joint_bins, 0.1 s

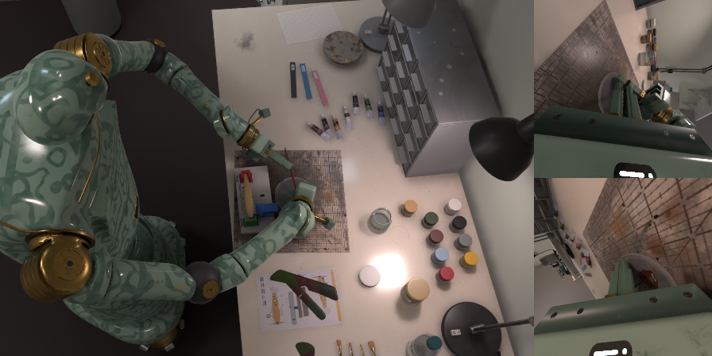R joints 58 2 -58 49 86 -50 -123, 612 79 17, 27 69 -67, -24 -62 -74, 0. L joints 31 42 -51 107 15 -35 116, 553 136 68, 78 -44 -44, 15 -55 82, 4. Torso joints 286. Base. Camera 422 -522 1354, 5 43 -90, 100 -6 3

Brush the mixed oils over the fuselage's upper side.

128 128 128 128 128 128 128 0 127 133 127 132 131 130 126 0 128 128 128 128
